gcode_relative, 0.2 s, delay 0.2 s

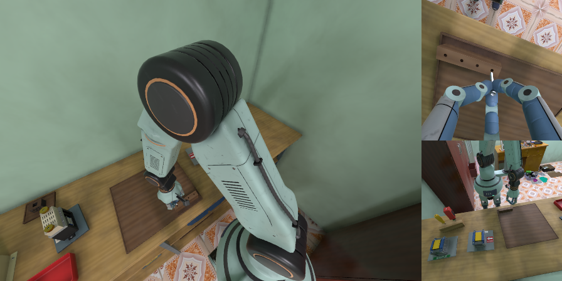R 319 162 115, 0 0 -100, 16 99 0, 0, tips 0 -6 146, 7 4 146, -8 4 146. Base. Camera 34 164 768, 55 -39 -73, -58 -82 0

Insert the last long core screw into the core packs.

G91 G1 X14.9 Y-15.4 Z4.2
